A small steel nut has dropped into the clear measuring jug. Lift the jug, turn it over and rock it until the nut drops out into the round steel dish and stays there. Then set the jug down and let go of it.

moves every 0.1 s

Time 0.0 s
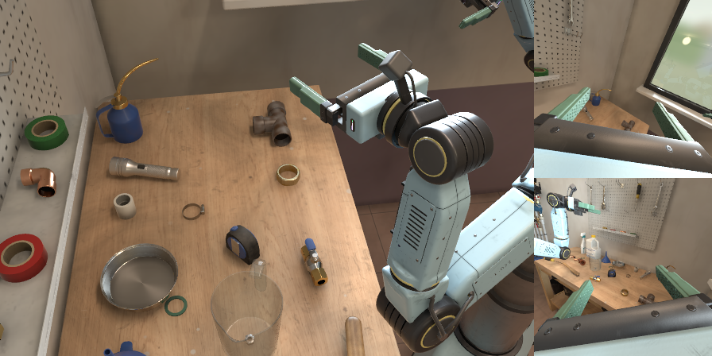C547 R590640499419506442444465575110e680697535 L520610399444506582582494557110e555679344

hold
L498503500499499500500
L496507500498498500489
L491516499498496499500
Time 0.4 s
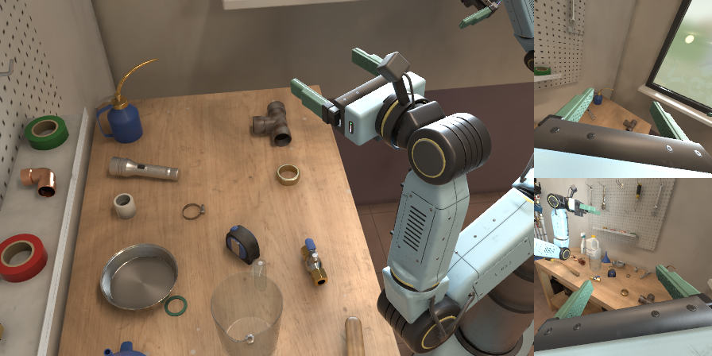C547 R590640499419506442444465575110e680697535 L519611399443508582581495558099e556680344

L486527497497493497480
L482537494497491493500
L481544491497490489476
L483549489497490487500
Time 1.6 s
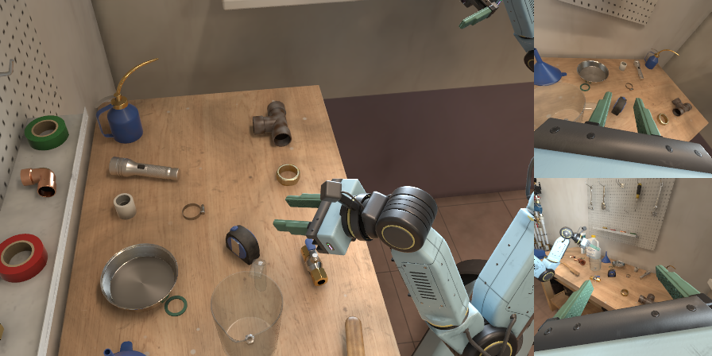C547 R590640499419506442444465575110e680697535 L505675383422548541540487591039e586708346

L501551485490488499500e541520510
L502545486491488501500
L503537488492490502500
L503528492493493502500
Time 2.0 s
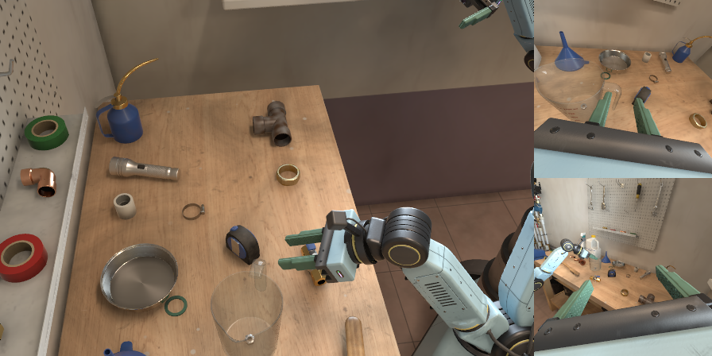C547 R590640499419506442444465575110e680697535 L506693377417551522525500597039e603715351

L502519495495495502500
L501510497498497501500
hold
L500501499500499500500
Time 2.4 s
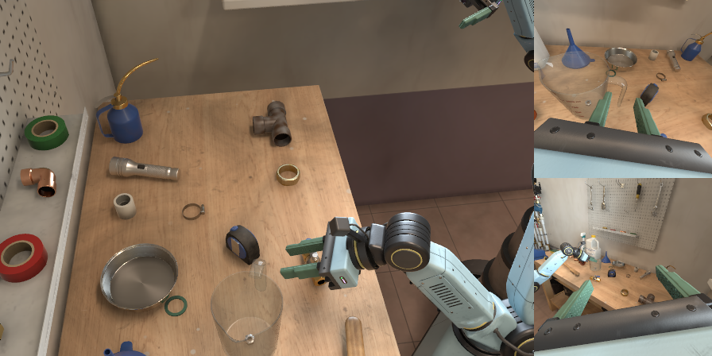C547 R590640499419506442444465575110e680697535 L507697376415550517521503598039e609717353

hold
hold
hold
L498503501
L495508502
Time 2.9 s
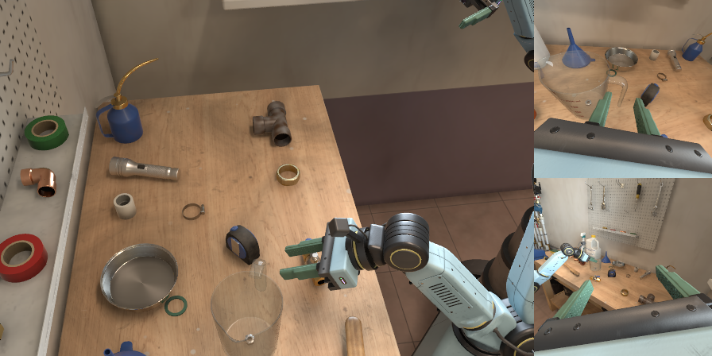C547 R590640499419506442444465575110e680697535 L507698376415550516521503598039e609717353

L489514503
L483517504
L479517504
L479516504
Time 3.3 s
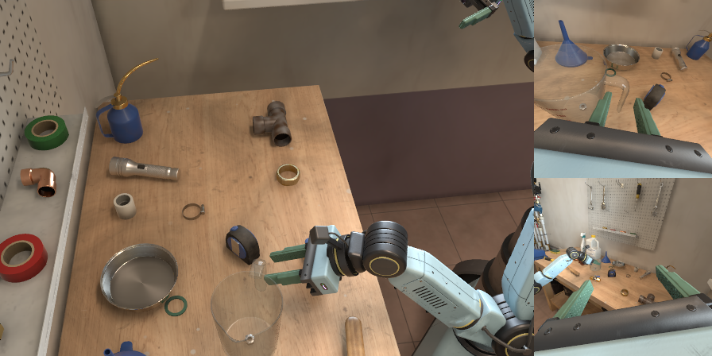C547 R590640499419506442444465575110e680697535 L499705378415550516521503598039e607718356

L481513504
L484510503
L488507502
L492505501
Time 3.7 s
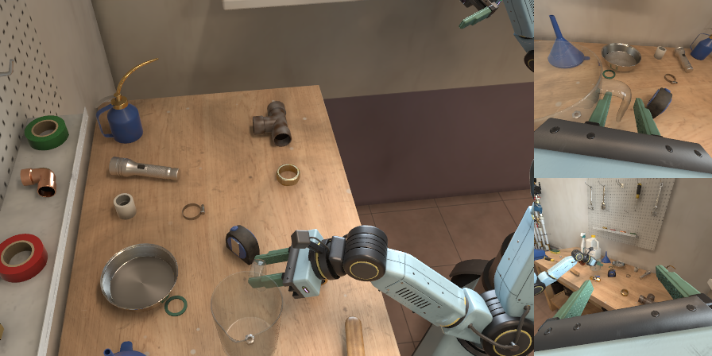C547 R590640499419506442444465575110e680697535 L492710379415550516521503598039e603718358

hold
L499500500
L500500500500500500461
hold
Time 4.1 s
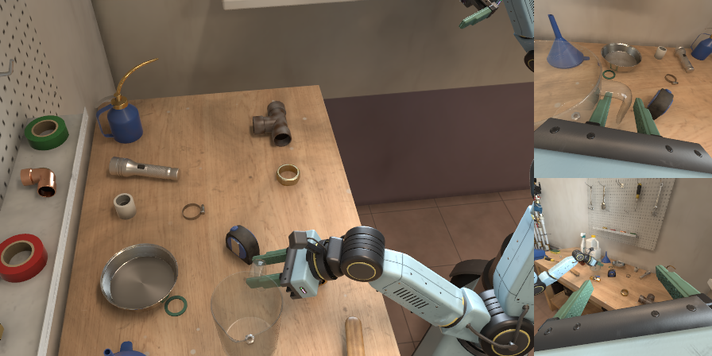C547 R590640499419506442444465575110e680697535 L492710380415550516521503598039e602718358

L500500500
hold
hold
hold
L500499500
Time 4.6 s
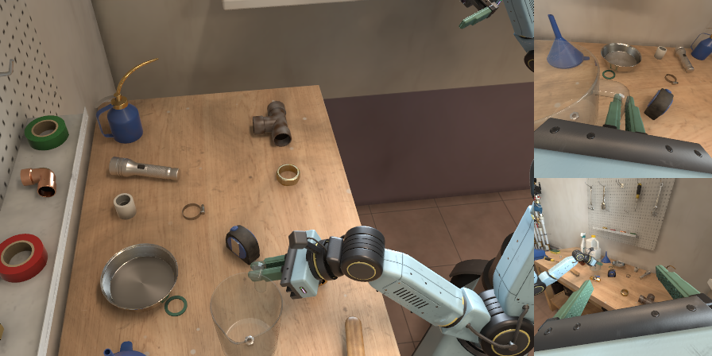C547 R590640499419506442444465575110e680697535 L492710380415550516521503598009e602718358

L500495500
L500489500
L500479500
L500471500
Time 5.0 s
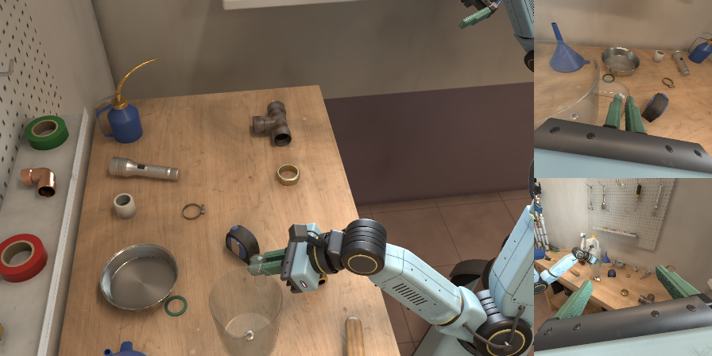C547 R590640499419506442444465575110e680697535 L492704380415550517521503598009e599717357

L501468500
L501468500
L500477500
L500486500
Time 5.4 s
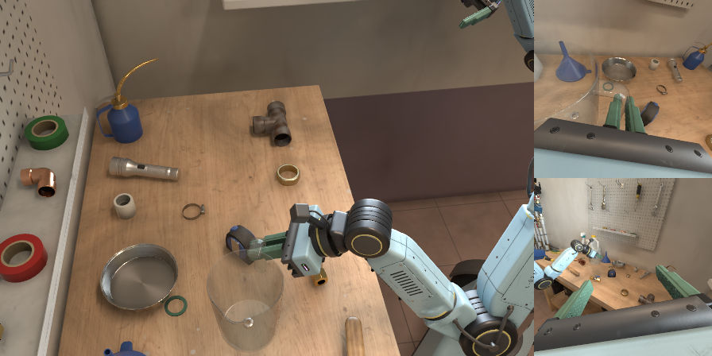C547 R590640499419506442444465575110e680697535 L492693380415550517521503598009e592714355

L500493500
L500497500499500501500
hold
hold
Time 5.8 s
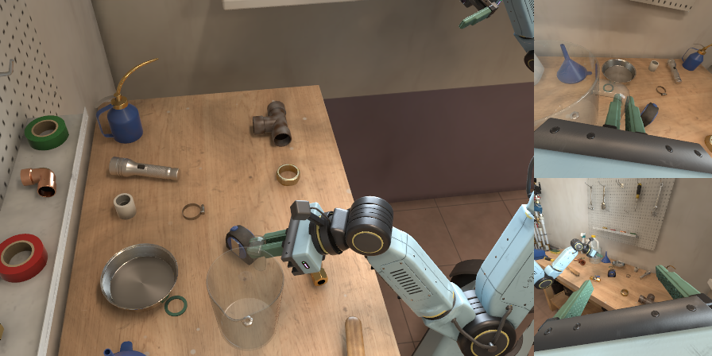C547 R590640499419506442444465575110e680697535 L492691379415550516521504598009e591714355

L500497501501500500500
L499494503504499499500
L497489505508499498500
L494485508511499498500
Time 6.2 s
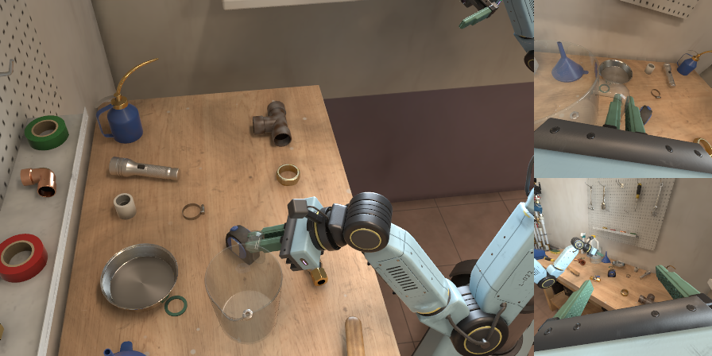C547 R590640499419506442444465575110e680697535 L491688381416550520520494598009e588714357

L488480512513499498500
L481476515516498497500
L476476518517497497500
L472477520517496497500e467488528
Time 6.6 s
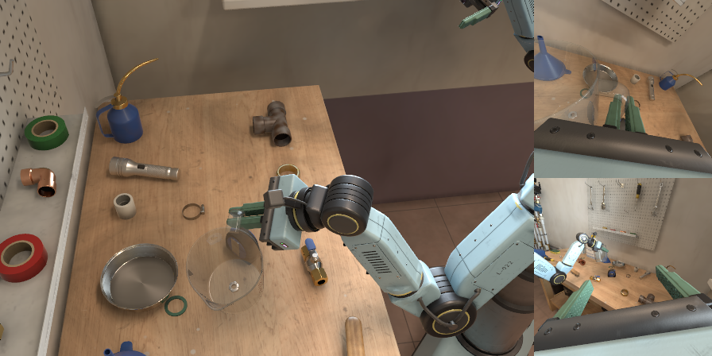C547 R590640499419506442444465575110e680697535 L483679387417548529517472595009e575710364

L469478521517496498500e469486531
L466481522517495498500
L464483523517495499500
L463485523517495499500e479483515
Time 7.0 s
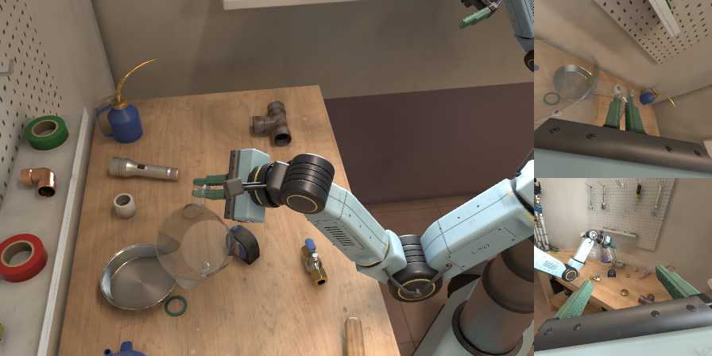C547 R590640499419506442444465575110e680697535 L466670399416542536508445583009e563703377

L463489522517495499500e482484513
L463492521517496499500
L464496522517496499500
L466499520518496500500
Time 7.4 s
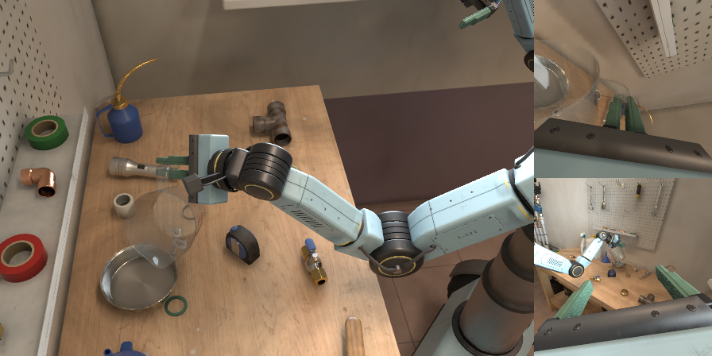C547 R590640499419506442444465575110e680697535 L450667409415533541502425566009e555696385

L468503517518496500500
L470505513517496500500
L473508510518497500500
L477510506518497500500
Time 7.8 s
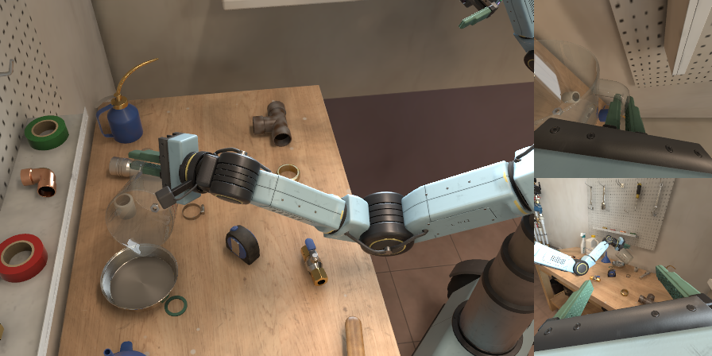C547 R590640499419506442444465575110e680697535 L437669414413522544500410543009e552691392

L482511500518497501500
L486511493518498501500
L492508486518499501500
L496503480518499501500
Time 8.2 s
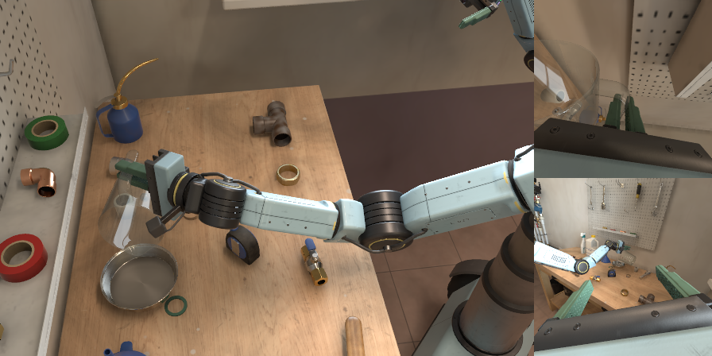C547 R590640499419506442444465575110e680697535 L432673411412508546500401517009e551690393

L499501477517499500500
L501500477516500500500
L501501479514500501500
L501502481513500501500
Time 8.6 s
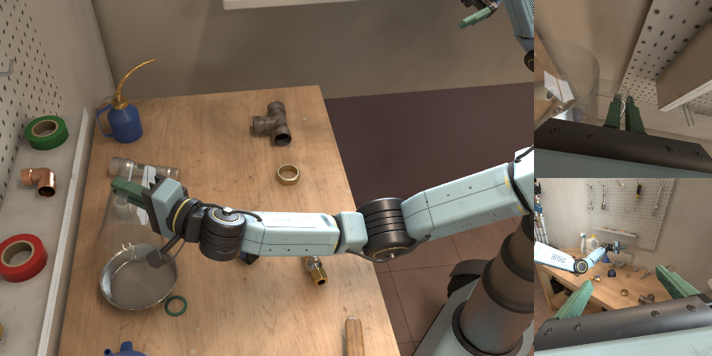C547 R590640499419506442444465575110e680697535 L432674401412497547500400493009e552691390

L501502481512500501500e500500498
L501503481512500500500
L501503481512500500500
L501503480512500501500
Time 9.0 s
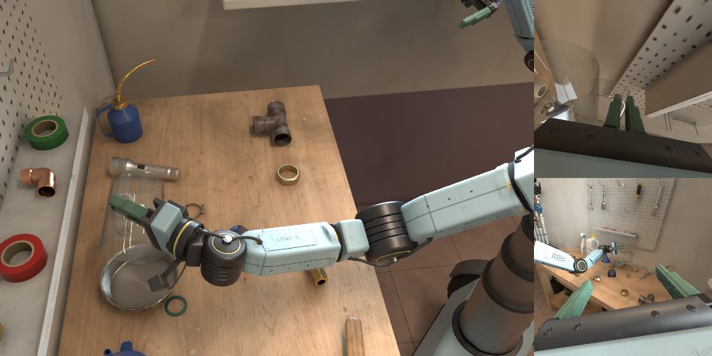C547 R590640499419506442444465575110e680697535 L432675394412489546501403478009e552691388

L501502479512500501500
L501503480512500500500
L501502480512500500500
L501502479512500501500
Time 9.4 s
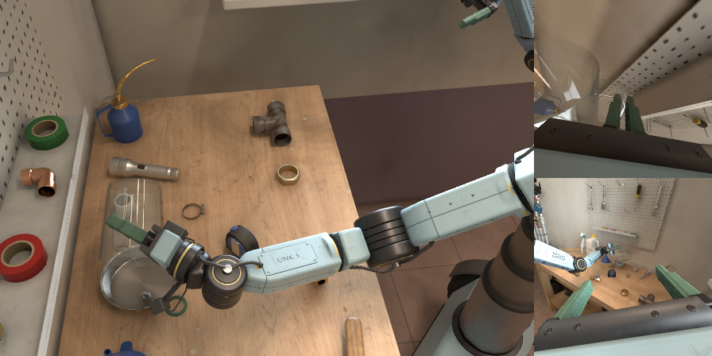C547 R590640499419506442444465575110e680697535 L433676384412479542501409458009e551691385

L501503477513500501500
L501505476515500501500
L501506476515500501500
L501505480513500500500
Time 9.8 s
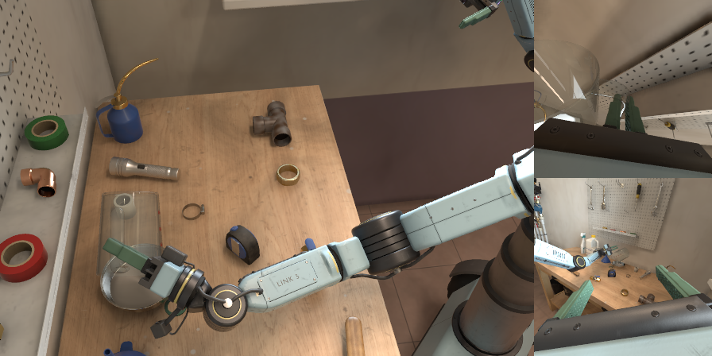C547 R590640499419506442444465575110e680697535 L433679373412470537502420440009e550689382

L500500498502500500500
L499495516490499499500
L499493525485499499500e502504513
L500494523487500500500
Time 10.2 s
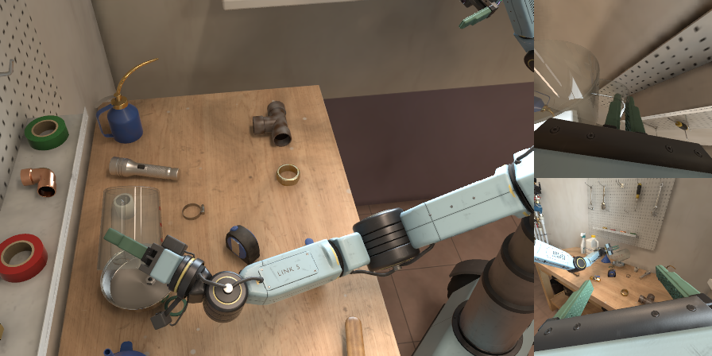C547 R590640499419506442444465575110e680697535 L433677380412476540502413452009e551690384

L500498504499500501500
L501503484511501501500
L501506475516501501500
L501506476515500500500
